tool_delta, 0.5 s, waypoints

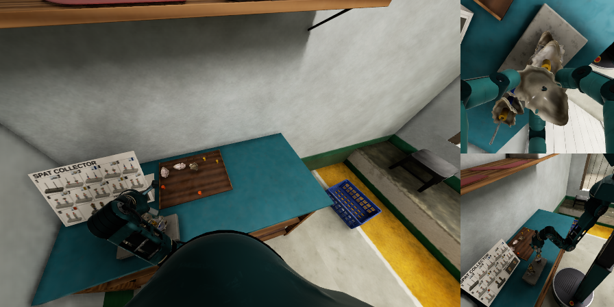R -321 598 197, -5 100 8, 41 9 -91, 41, tips 0 -28 152, 25 15 152, -25 14 152. Base. Camera 825, 0 77 64, 100 0 0

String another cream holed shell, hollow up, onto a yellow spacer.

R501501508500500500485t500505498i492495497m507499498 B500500500
